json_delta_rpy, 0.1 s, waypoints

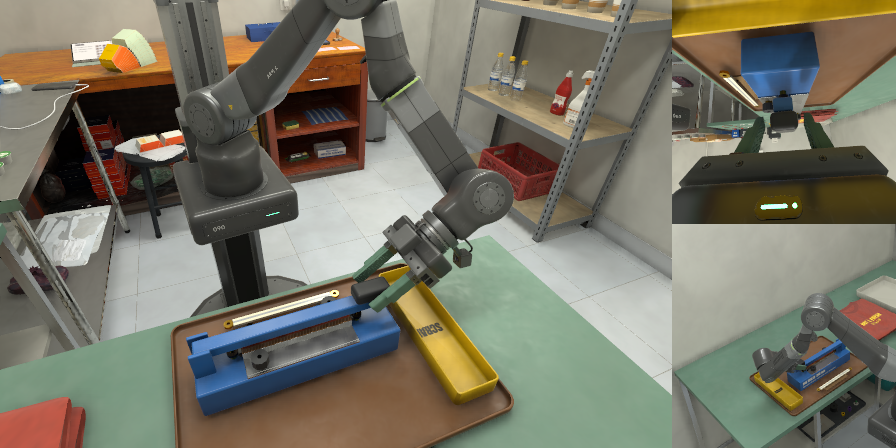R 561 101 123, -7 -80 -60, 100 -9 0, 56. Base. Camera 928 -133 573, -73 35 -59, 44 90 -1

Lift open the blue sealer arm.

{"arm": {"position": {"x": -0.4, "y": -1.8, "z": -1.7}, "rotation": {"roll": 0.2, "pitch": 0.0, "yaw": 0.0}}, "base": {"forward": -0.3, "left": -0.4, "turn_left": 0.0}}
